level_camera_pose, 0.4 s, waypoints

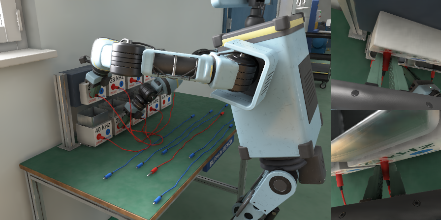R -211 573 1326, -62 79 -6, 47 43 77, 13. L -304 376 1214, -35 87 35, 52 -13 84, 12. Base. Camera 624, 0 35 94, 100 0 0
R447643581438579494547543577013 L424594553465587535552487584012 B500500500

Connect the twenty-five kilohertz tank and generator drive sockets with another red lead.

R448643581439579495547542578026 L425594553465587536553487584026 B499500500
